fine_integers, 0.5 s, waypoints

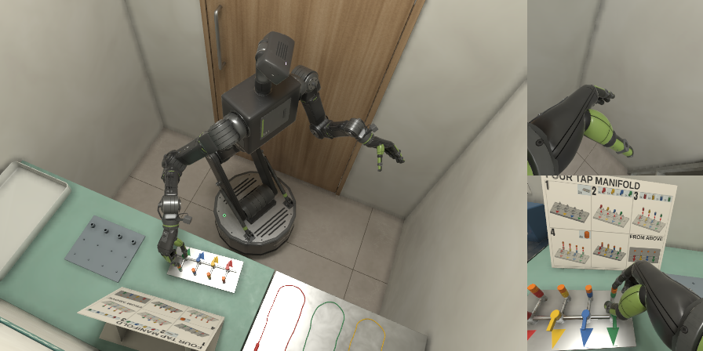R 231 -606 93, 51 7 -86, 23 -97 5, 17, tips 16 24 125, 15 67 125, 6 43 74, -10 40 66, -21 39 59. L 520 282 184, 82 -30 -49, -29 -95 9, 96, tips 15 12 123, 21 -106 124, 4 -106 125, -13 -107 122, -28 -104 102. Base. Camera 757 -723 1542, -35 36 -86, 68 73 3
23134,-60591,9326,-29962,-3639,-8297,1675,1556,2357,12460,1512,6719,12531,633,4344,7408,-984,4023,6602,-2143,3930,5931,51952,28158,18360,25142,-3034,14406,9600,1501,1198,12309,2111,-10567,12423,399,-10621,12530,-1255,-10690,12154,-2815,-10438,10222,0,0,0

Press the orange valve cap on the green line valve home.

23016,-60385,8724,-29657,-3387,-7895,2098,1529,2312,12474,1110,7584,12691,627,4357,7369,-992,3993,6546,-2124,3932,5938,52054,27979,18366,25174,-3052,14389,9600,1500,1195,12310,2112,-10563,12425,399,-10616,12531,-1257,-10692,12153,-2816,-10435,10223,0,-2,-1
